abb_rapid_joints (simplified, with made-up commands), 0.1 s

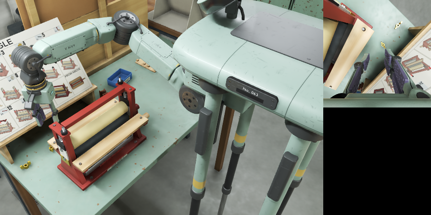R joints 3 112 -87 92 -68 93 -36, 597 375 173, 0 -1 -100, 81 58 0, 40. Torso joints 618. Base. Camera -205 701 928, 48 -56 -67, -76 -65 0
MoveAbsJ [3.1,111.7,-86.8,91.6,-68.3,92.7,-36.0], v10, fine, tool0;
g_MoveTo 40.1;
Set_torso [618.1];
Set_base [0.0,0.0,0.0];

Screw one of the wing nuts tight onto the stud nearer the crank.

MoveAbsJ [2.5,108.4,-91.5,92.9,-71.4,87.6,-26.8], v300, fine, tool0;
